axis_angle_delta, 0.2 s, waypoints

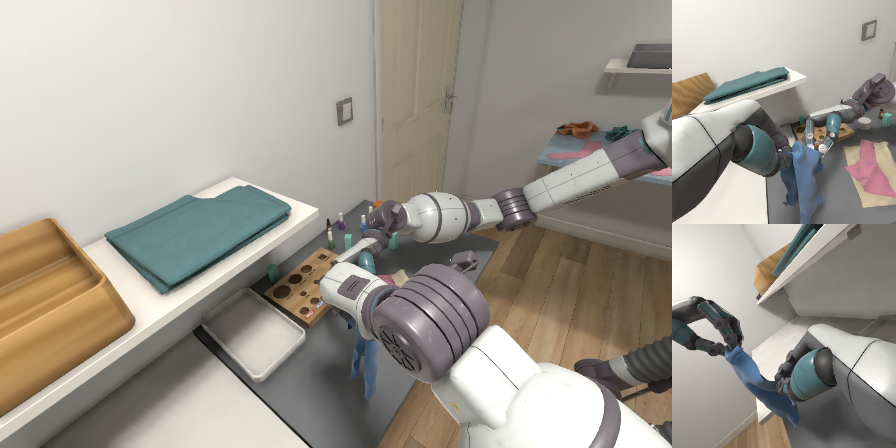R 751 174 231, -36 84 -40, 91 42 6, 0, tips 21 50 153, 30 63 155, 6 60 154. L 731 262 326, 6 -35 -93, -91 37 -20, 0, tips 21 -53 153, 30 -70 156, 6 -67 154. Base. Camera 632 605 755, 27 -78 -57, -96 -27 -9

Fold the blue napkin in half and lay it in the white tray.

right position: 0.4 -0.3 1.2; rotation: -0.77 -0.62 0.15 6.7; thumb: 0.2 1.8 -0.7; index: -0.1 -1.4 -0.6; middle: 0.0 -0.4 -0.2
left position: -0.6 0.6 -0.5; rotation: -0.83 0.55 0.10 4.8; thumb: 0.1 -1.2 -0.4; index: -0.1 1.2 -0.4; middle: 0.0 0.4 -0.2
base: 0.0 0.0 0.0
